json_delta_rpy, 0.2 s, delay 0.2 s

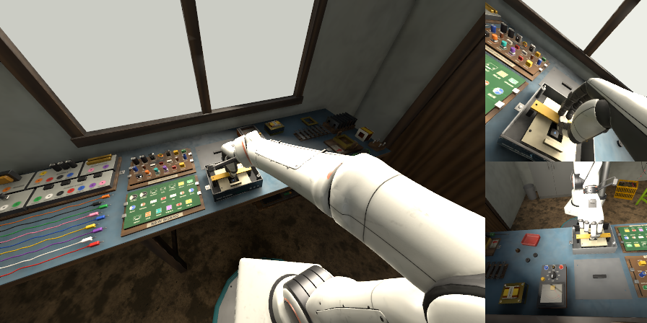R 484 247 72, 8 4 -100, 91 41 8, 14, tips 21 48 177, 34 82 178, 9 85 178, -14 61 80, -31 59 72. Base. Head 4 45. Camera 21 163 606, 70 5 -71, 8 -100 0

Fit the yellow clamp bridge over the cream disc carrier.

{"arm": {"position": {"x": -1.4, "y": -1.0, "z": -0.6}, "grip": 0.00, "thumb": {"thumb_x": 0.2, "thumb_y": -1.1, "thumb_z": 0.5}}}
